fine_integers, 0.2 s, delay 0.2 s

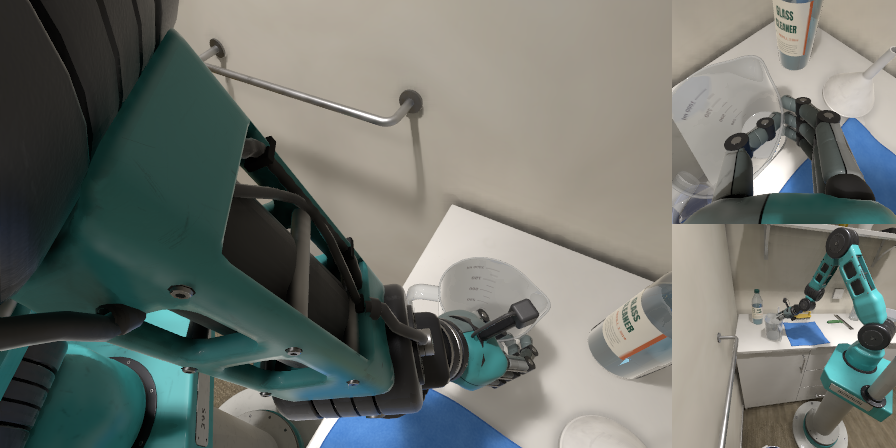R 545 -29 130, 77 6 -63, 9 -100 1, 0, tips 0 -8 121, 19 3 122, 0 4 123, -19 4 123. Camera 354 -131 570, 4 61 -79, 98 -19 -10
54469,-2934,13019,-28097,-1290,-13354,0,0,-773,12100,1934,342,12233,0,418,12305,-1935,424,12294

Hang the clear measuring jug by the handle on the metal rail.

53394,-1980,17846,-28623,-5480,-12722,0,0,1298,10813,1935,-741,11739,0,-784,11700,-1935,-889,11688
